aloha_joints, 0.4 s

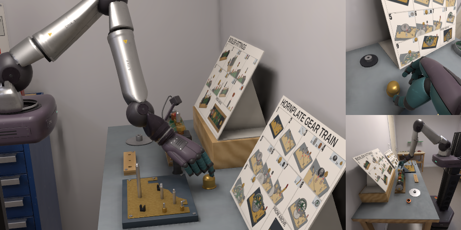R joints -11 59 -34 113 -21 -34 89, 573 -131 58, 39 30 -87, 61 -80 0, 31, tips 15 15 124, 15 78 125, 6 44 74, -10 40 67, -21 39 60. Torso joints 814. Base. Camera 416 -1392 584, 6 96 -27, 99 -8 -6
[-0.197, 1.021, -0.585, 1.971, -0.363, -0.598, 1.554, 0.32, 0.015, 0.015, 0.124, 0.015, 0.078, 0.125, 0.006, 0.044, 0.074, -0.010, 0.040, 0.067, -0.021, 0.039, 0.060, 0.814, 0.000, 0.000, 0.000]

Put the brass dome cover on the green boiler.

[-0.220, 1.130, -0.559, 1.892, -0.266, -0.598, 1.540, 0.33, 0.015, 0.015, 0.124, 0.015, 0.078, 0.126, 0.006, 0.044, 0.075, -0.010, 0.040, 0.067, -0.021, 0.039, 0.060, 0.814, 0.000, 0.000, 0.000]
